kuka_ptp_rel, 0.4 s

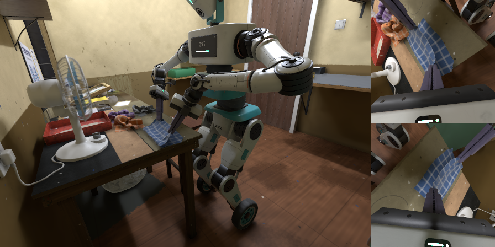R joints 38 57 -62 134 50 -63 -53, 374 -98 807, 31 46 -83, 74 43 52, 2. L joints 61 56 -86 130 52 -54 -45, 397 85 807, 32 -46 -83, -74 43 -52, 3. Torso joints 321. Base. Camera 714 744 1134, -47 -79 -38, -84 53 -6

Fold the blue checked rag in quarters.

R: PTP_REL {A1 -0.19, A2 -0.28, A3 -0.46, A4 0.21, A5 -1.29, A6 -0.33, A7 -0.13}
R: GRIP(3.2)
L: PTP_REL {A1 -0.27, A2 -0.24, A3 -0.30, A4 0.39, A5 -1.37, A6 -0.49, A7 0.17}
L: GRIP(3.7)
